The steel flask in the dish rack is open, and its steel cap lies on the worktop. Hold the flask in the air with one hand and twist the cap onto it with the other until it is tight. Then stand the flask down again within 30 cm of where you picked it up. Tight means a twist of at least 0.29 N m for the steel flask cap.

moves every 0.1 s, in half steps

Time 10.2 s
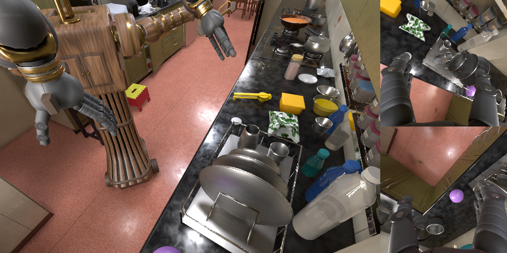C545 R435579325500600500595500533126t500425645i523574647m500574647r477574647e378550383 L534571412557573462493458409126t500576645i523426647m500426647r477426647e512559514

Lt500499500i500501500m500501500r500501500
L502506496502502500500t500491500i500509500m500509500r500509500
L508516490504508498500t500488500i500512500m500512500r500512500
L516534480508514496500t500489500i500511500m500511500r500511500
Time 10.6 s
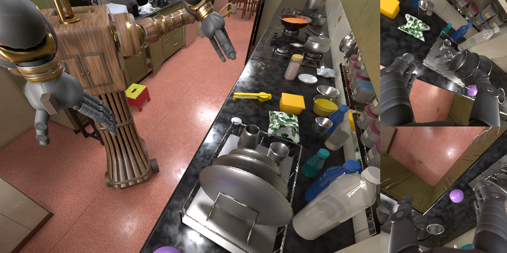C545 R434579325500600500595500533126t500425645i523574647m500574647r477574647e378550382 L535574411556573461488460409113t500567645i523436647m500436647r477436647e513562513

L526554466512520494500t500491500i500511500m500511500r500511500e534600452
L530566458514524494500t500493500i500504500m500504500r500504500e524578458
R500500500 L530568456516526494500t500494500i500504500m500504500r500504500e502498492
L528564458516526492500t500495500i500499500m500499500r500499500e484420514
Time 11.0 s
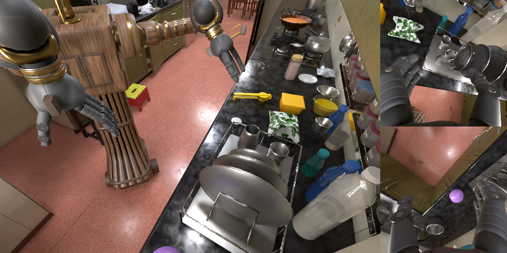C545 R435580324500600500595500533126t500425645i523574647m500574647r477574647e378550382 L542589402552576460470472409099t500559646i523442647m500442647r477442647e518573506

L522556458514524492500t500495501i500506500m500506500r500506500
L520554456514524494500t500500499i500504500m500504500r500504500
L522558452516524494500t500498499
L528562448516524494500t500490500i500505500m500505500r500505500
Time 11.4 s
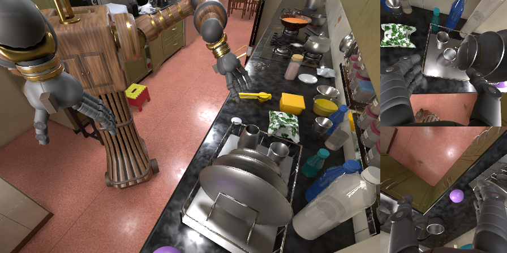C545 R434579325500600500595500533126t500425645i523574647m500574647r477574647e378551382 L547602392549578460453485413092t500556645i523446647m500446647r477446647e512549502

L528564444516526494500t500499500i500500499m500500499r500500499
L522558446516524494500t500494500i500504500m500504500r500504500
L516550452514522494500t500503499i500498500m500498500r500498500
L512538462510518496500i500498500m500498500r500498500
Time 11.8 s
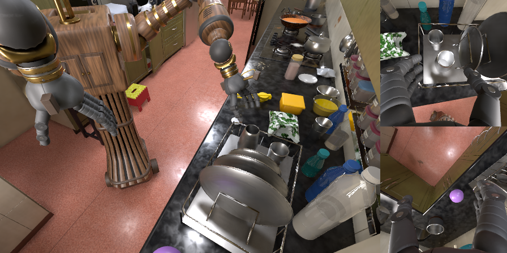C545 R434579324500600500595500533126t500425645i523574647m500574647r477574647e379551382 L552614381545580461438497421087t500553645i523448647m500448647r477448647e508535483

L510528474508512496500
L506514486
L502504494t500501500
L500500500500502500500
